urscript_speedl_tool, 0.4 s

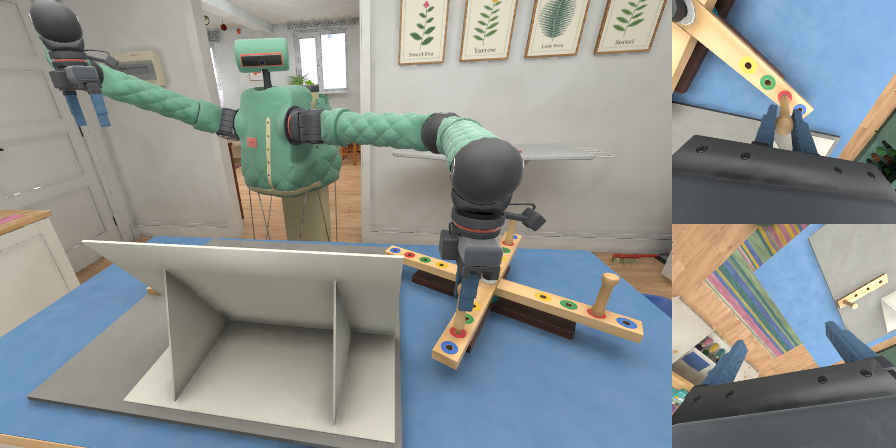R -618 54 804, 0 100 0, 87 0 -49, 110. L 193 320 399, 0 100 0, -15 0 -99, 20. Base. Camera 449, -2 41 91, 100 4 0

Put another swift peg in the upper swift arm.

speedl(in_tool([0.000, 0.000, 0.000, 0.00, 0.00, 0.00]), a=5) # right
rq_move(0) # right
speedl(in_tool([0.001, -0.001, 0.018, 0.00, 0.00, 0.00]), a=5) # left
rq_move(230) # left
set_base([0.000, 0.000, 0.000])
